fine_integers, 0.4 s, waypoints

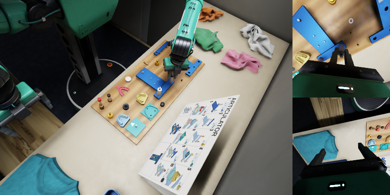R 428 -522 1085, 0 0 -100, 0 100 0, 110. L 604 56 876, 0 0 -100, 70 72 1, 21. Base. Camera 805 -487 1612, -26 42 -87, 77 63 7
42833,-52188,108545,18,-31398,-35,11000,60362,5644,87635,11837,29070,91,2073,0,0,0

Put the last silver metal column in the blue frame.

42857,-52183,108549,16,-31393,-14,11000,60357,5657,87483,11840,29079,90,3573,3,1,-4
